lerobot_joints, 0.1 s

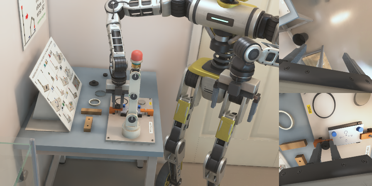R joints 72 63 -112 104 71 -56 12, 361 -318 59, 0 0 -100, -58 81 0, 25. L joints 90 38 -76 77 -93 104 -142, 528 235 353, 0 0 -100, 0 100 0, 110. Torso joints 455. Base. Camera 1469 452 936, -74 -44 -51, -55 83 8
{"right_j1.pos": 71.8, "right_j2.pos": 63.5, "right_j3.pos": -111.6, "right_j4.pos": 103.6, "right_j5.pos": 70.5, "right_j6.pos": -55.8, "right_j7.pos": 12.0, "right_grip.pos": 23, "left_j1.pos": 90.1, "left_j2.pos": 38.3, "left_j3.pos": -75.7, "left_j4.pos": 76.7, "left_j5.pos": -93.3, "left_j6.pos": 103.9, "left_j7.pos": -142.0, "left_grip.pos": 100, "t1.pos": 454.7, "forward.pos": 0.0, "left.pos": 0.0, "turn_left.pos": 0.0}

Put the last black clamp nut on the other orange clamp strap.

{"right_j1.pos": 70.5, "right_j2.pos": 63.6, "right_j3.pos": -110.1, "right_j4.pos": 103.3, "right_j5.pos": 70.2, "right_j6.pos": -56.1, "right_j7.pos": 39.6, "right_grip.pos": 11, "left_j1.pos": 90.0, "left_j2.pos": 38.3, "left_j3.pos": -75.8, "left_j4.pos": 76.7, "left_j5.pos": -93.3, "left_j6.pos": 103.8, "left_j7.pos": -142.0, "left_grip.pos": 100, "t1.pos": 455.5, "forward.pos": 0.0, "left.pos": 0.0, "turn_left.pos": 0.0}
